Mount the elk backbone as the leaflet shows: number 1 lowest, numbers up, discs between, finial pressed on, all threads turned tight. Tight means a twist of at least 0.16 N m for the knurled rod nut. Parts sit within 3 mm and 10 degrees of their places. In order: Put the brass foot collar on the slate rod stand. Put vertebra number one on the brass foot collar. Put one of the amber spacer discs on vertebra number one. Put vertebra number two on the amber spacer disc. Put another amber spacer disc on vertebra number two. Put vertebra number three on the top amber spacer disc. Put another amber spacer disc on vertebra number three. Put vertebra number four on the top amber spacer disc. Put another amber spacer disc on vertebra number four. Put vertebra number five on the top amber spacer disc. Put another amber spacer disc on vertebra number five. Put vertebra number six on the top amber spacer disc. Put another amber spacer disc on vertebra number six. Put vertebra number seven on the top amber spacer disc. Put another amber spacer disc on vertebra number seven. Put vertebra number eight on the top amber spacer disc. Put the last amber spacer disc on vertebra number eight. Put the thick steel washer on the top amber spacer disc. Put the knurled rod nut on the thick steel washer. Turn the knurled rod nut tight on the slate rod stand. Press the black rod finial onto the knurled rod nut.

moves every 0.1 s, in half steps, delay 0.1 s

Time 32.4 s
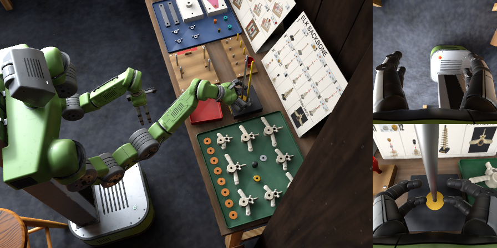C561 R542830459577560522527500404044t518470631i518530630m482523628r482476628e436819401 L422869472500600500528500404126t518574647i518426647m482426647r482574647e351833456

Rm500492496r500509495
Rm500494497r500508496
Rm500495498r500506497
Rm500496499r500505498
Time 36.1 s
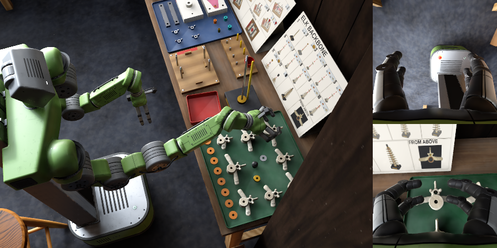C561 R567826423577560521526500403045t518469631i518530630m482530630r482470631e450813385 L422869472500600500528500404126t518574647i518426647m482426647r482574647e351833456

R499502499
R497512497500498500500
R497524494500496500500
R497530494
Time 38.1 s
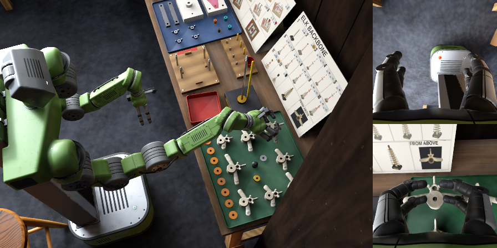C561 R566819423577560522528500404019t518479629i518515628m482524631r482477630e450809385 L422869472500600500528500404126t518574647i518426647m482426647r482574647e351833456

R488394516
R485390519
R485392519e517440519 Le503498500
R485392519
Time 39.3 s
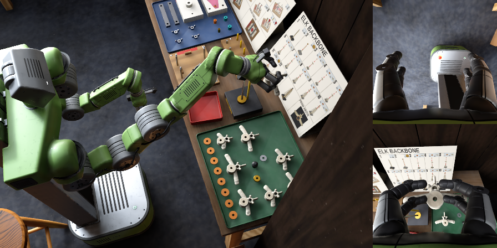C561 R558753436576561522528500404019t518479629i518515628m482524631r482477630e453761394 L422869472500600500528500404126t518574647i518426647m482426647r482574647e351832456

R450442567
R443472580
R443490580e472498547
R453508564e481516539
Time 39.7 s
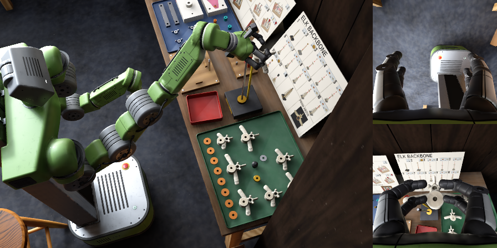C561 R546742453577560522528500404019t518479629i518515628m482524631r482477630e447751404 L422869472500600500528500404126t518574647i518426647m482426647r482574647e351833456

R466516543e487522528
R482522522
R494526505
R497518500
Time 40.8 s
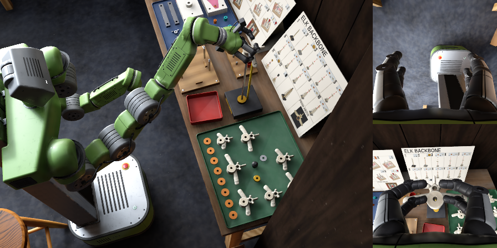C561 R542748460577560522528500404019t518479629i518515628m482524631r482477630e445757409 L422869472500600500528500404126t518574647i518426647m482426647r482574647e351833456

hold
hold
hold
R499502499500502500500
R499504499500504500500
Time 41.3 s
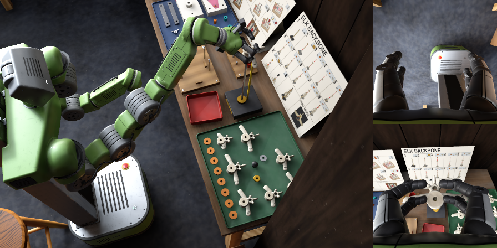C561 R542748459577560522528500404019t518479629i518515628m482524631r482477630e445758408 L422869472500600500528500404126t518574647i518426647m482426647r482574647e351833456

R499506499
R497508497
R497510497
R497508497
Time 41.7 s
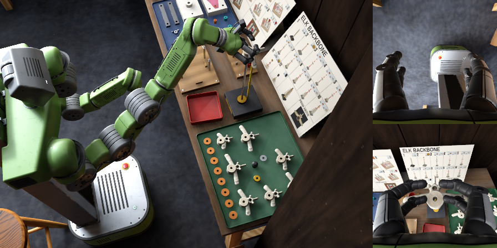C561 R542750460577560521526500403019t518479629i518515628m482524631r482477630e445759409 L422869472500600500528500404126t518574647i518426647m482426647r482574647e351833456

R497504497
hold
hold
R497518497
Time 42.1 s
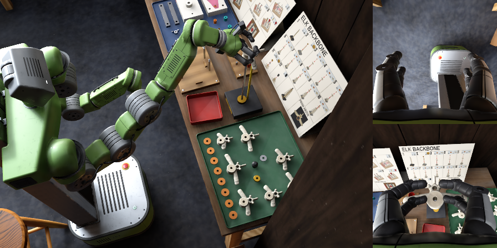C561 R542751460577560521526500403019t518479629i518515628m482524631r482477630e445761409 L422869472500600500528500404126t518574647i518426647m482426647r482574647e351833456

R499542496
R500568497
R499582499
R499594499
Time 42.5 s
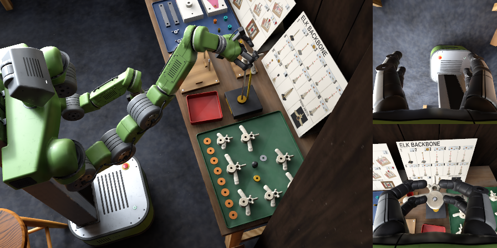C561 R542760459577560521526500403019t518479629i518515628m482524631r482477630e446770409 L422869472500600500528500404126t518574647i518426647m482426647r482574647e351833456

R499596499
R499598499
R497598497
R499598499
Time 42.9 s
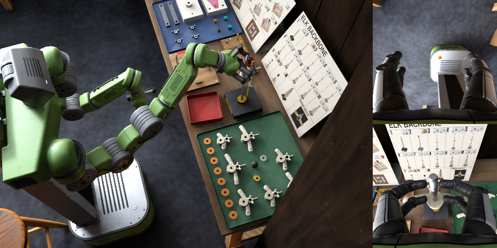C561 R542784459577560521526500403019t518479629i518515628m482524631r482477630e443793407 L422869472500600500528500404126t518574647i518426647m482426647r482574647e351833456

R500596497
R499598499
R497596497
R497588497e489562491 Le503498500
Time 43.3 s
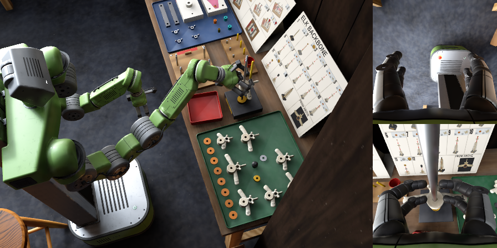C561 R542803459577560521526500403019t518479629i518515628m482524631r482477630e441804405 L422869472500600500528500404126t518574647i518426647m482426647r482574647e351833456

R499576499
R499556499
R499534499i500501500
R497518497t500497501i500504501m500496498r500504499
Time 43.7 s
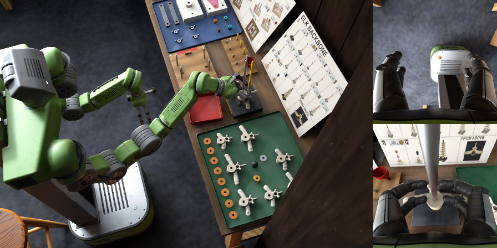C561 R542821459577560521526500403019t518479629i518515628m482524631r482477630e438816403 L422869472500600500528500404126t518574647i518426647m482426647r482574647e351833456

R499504499t500493502i500511503m500503500r500497500
R499500499t500490502i500515503m500507500r500493500
Ri500513502m500508500r500492500
hold
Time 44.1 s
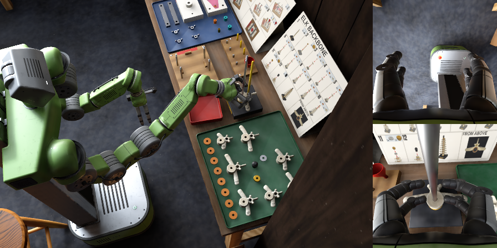C561 R542823459577560521526500403038t518472631i518526631m482527631r482473630e438817403 L422869472500600500528500404126t518574647i518426647m482426647r482574647e351833456

Rm500503500r500497500
hold
hold
R479494492
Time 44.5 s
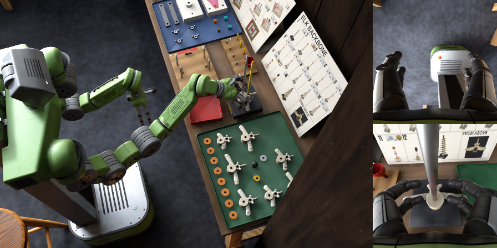C561 R542823459577560521526500403046t518469631i518531631m482532631r482469630e438817403 L422869472500600500528500404126t518574647i518426647m482426647r482574647e351833456

R460490485t500501500i500497500m500497500r500503500
R446488476t500504500i500495500m500495500r500505500
R440490465i500495500m500495500
R442498444500498500500t500505500i500495500m500495500r500505500
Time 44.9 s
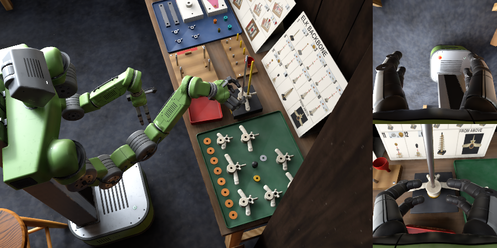C561 R533821456577560521526500403041t518471631i518528631m482529631r482471630e434821401 L422869472500600500528500404126t518574647i518426647m482426647r482574647e351833456

R449506425500496500500t500502499i500498499m500498499r500502499
R454512412499496501500t500504498i500495498m500495498r500505498
R457514410499494501500t500499500i500499500m500499500r500500501
R458514408t500500499i500497500m500497500r500503500
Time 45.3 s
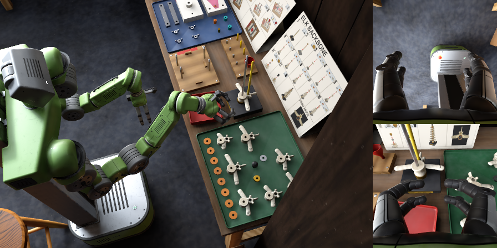C561 R521823437576560524530500405032t518475630i518523630m482524629r482476629e422832387 L422869472500600500528500404126t518574647i518426647m482426647r482574647e351833456

R457514407499496501500t500500501i500501501m500501501r500499501
R457514407499494501500
R458514408
R461512414499496501500
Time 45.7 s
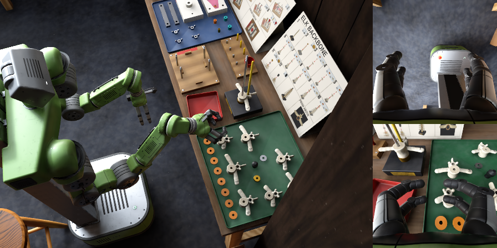C561 R511826417576560527534500406032t518475630i518524630m482524630r482476630e412839375 L422869472500600500528500404126t518574647i518426647m482426647r482574647e351833456

R463512423499496501500
R472510442500496500500
R481506461
R490502480
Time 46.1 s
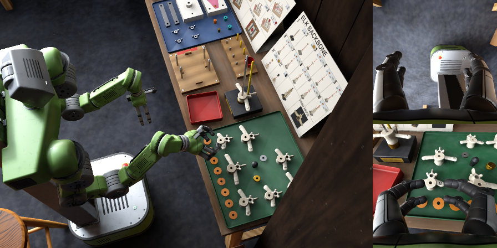C561 R506828405575560529536500407032t518475630i518524630m482525630r482475630e405842369 L422869472500600500528500404126t518574647i518426647m482426647r482574647e352833456

hold
hold
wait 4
R499500501
hold
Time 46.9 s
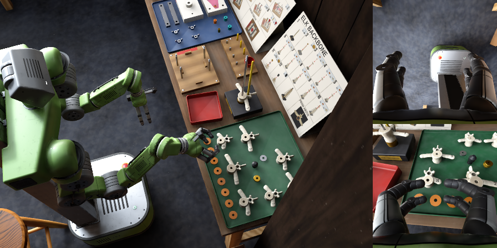C561 R505828404575560529536500407032t518475630i518524630m482525630r482475630e404842368 L422869472500600500528500404126t518574647i518426647m482426647r482574647e352833456

hold
hold
R500518497
R500536497
R500538497
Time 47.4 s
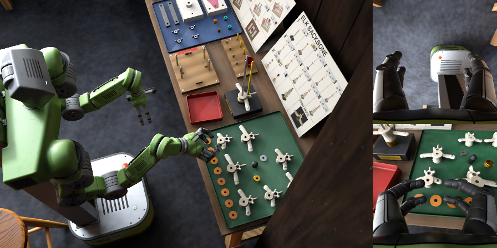C561 R505830404575560529536500407032t518475630i518524630m482525630r482475630e403843368 L422869472500600500528500404126t518574647i518426647m482426647r482574647e352833456

R499532499500500500500t500503500i500497500m500498500r500502500
R499520499t500505500i500495500m500495500r500505500
R497508500t500505500
Ri500495500m500495500r500505500
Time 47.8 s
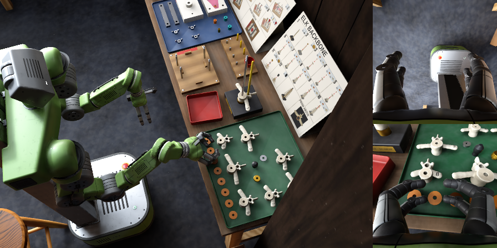C561 R505837404575560529536500407028t518478630i518522630m482523630r482477630e400845367 L422869472500600500528500404126t518574647i518426647m482426647r482574647e352833456

Rt500502500m500496500r500504500
R500502500t500502500
Rt500498500m500499500r500501500
Rt500500499i500497498m500496498r500504498
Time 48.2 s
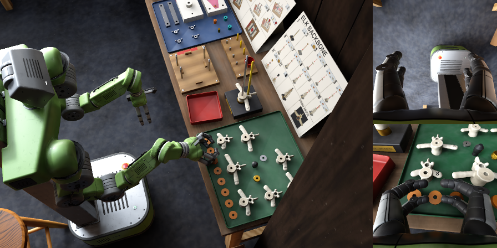C561 R505837404575560529536500407020t518481630i518517630m482520631r482480631e400846367 L422869472500600500528500404126t518574647i518426647m482426647r482574647e352833456

Ri500496498m500495498r500506498
Rt500502499i500496498r500506497
R500498500
R500484500
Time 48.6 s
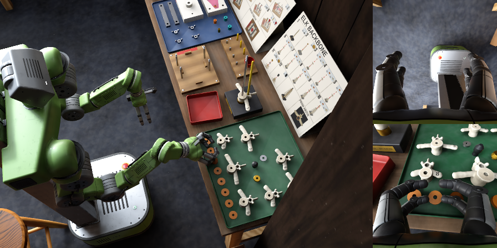C561 R505837404575560529536500407017t518481630i518514629m482520630r482480631e400845367 L422869472500600500528500404126t518574647i518426647m482426647r482574647e352833456

R500462500
R501434504
R504414510e553468520 Le500498500
R512404522500502500500e566456529
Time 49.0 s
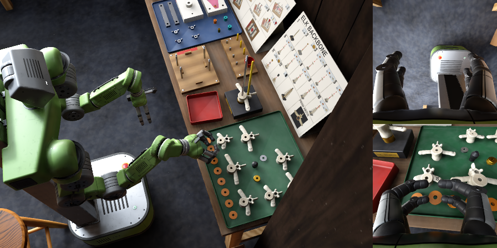C561 R506827404575560529536500407015t518482629i518513628m482520631r482481630e407840369 L422869472500600500528500404126t518574647i518426647m482426647r482574647e352832456

R520404531
R522402537500504500500
R522402539
R522400539500502500500
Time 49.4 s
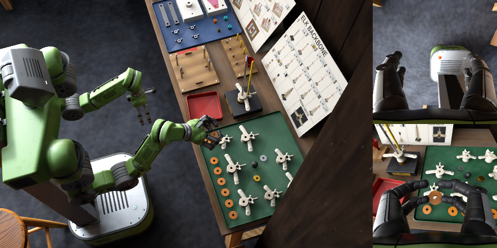C561 R510809410575561527534500406015t518482629i518513628m482520631r482481630e418830375 L422869472500600500528500404126t518574647i518426647m482426647r482574647e351832456

R521402538500504500500
R521404538501504499500
R522404539e547426541
R523402538500502497500
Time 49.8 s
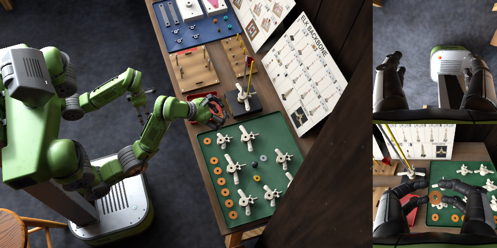C561 R516785420575561525532500405015t518482629i518513628m482520631r482481630e431808386 L422869472500600500528500404126t518574647i518426647m482426647r482574647e351832456

R523404538500504497500
R522404537501504499500
R522404539501502499500
R526408544500502497500
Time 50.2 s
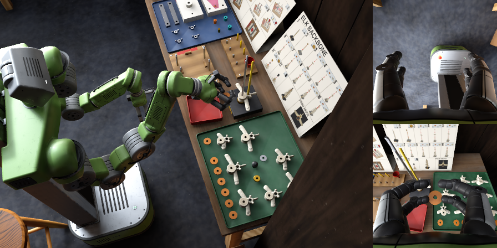C561 R522764429576561523529500404015t518482629i518513628m482520631r482481630e438787394 L422869472500600500528500404126t518574647i518426647m482426647r482574647e351832456

R531418553500504497500
R540438566
R548458578
R552480582
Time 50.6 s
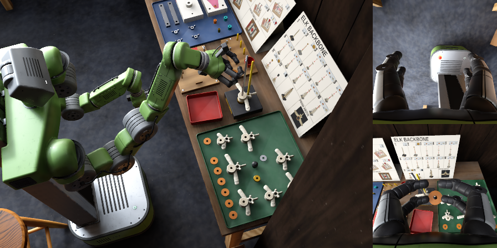C561 R530748442576562521527499404015t518482629i518513628m482520631r482481630e443767402 L422869472500600500528500404126t518574647i518426647m482426647r482574647e351832456

R551498581r500505498
R539512564
R527518543
R514526522
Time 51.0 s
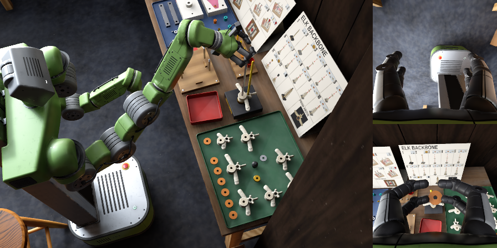C561 R539748456576562521527499404015t518482629i518513628m482520631r482481630e444759407 L422869472500600500528500404126t518574647i518426647m482426647r482574647e351832456

R507530507
R503520500
hold
hold
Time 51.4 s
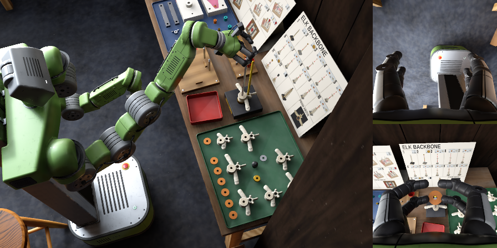C561 R541753459577561521527499404014t518482629i518513628m482520631r482481630e445763409 L422869472500600500528500404126t518574647i518426647m482426647r482574647e351832456

hold
R496502498
R495506497
R495508497
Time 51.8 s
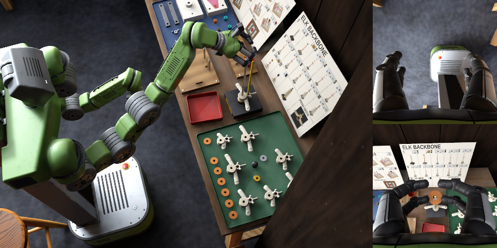C561 R541753459577560522527499404014t518482629i518513628m482520631r482481630e445763409 L422869472500600500528500404126t518574647i518426647m482426647r482574647e351832456

R497506497
R499504499
hold
hold
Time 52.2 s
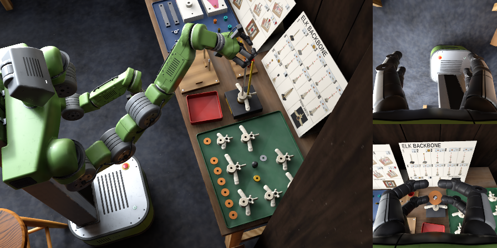C561 R540755459577560522527499404014t518482629i518513628m482520631r482481630e445765409 L422869472500600500528500404126t518574647i518426647m482426647r482574647e351832456

hold
R497520497
R497544497
R500570497e503574500 Le503498500
R500586497
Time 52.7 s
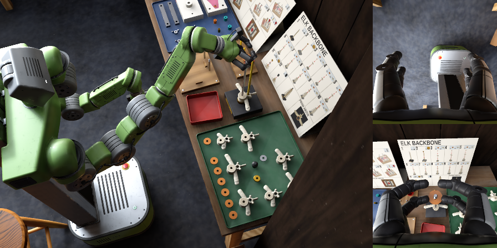C561 R540759459577560522528499404014t518482629i518513628m482520631r482481630e445770409 L422869472500600500528500404126t518574647i518426647m482426647r482574647e351832456

R499600499
R497600497
R497604497
R499604499
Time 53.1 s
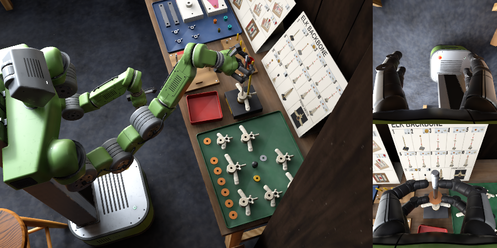C561 R540783459577560522528499404014t518482629i518513628m482520631r482481630e443794407 L422869472500600500528500404126t518574647i518426647m482426647r482574647e351832456

R499604499
R499600499
R499594499
R497584497
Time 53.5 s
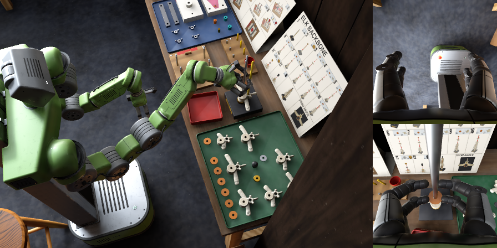C561 R540803459577560522528500404014t518482629i518513628m482520631r482481630e440806405 L422869472500600500528500404126t518574647i518426647m482426647r482574647e351832456

R497562497
R499538499
R499520499t500497500i500503501m500497498r500502499
R499508499t500493501i500510502m500503499r500496500
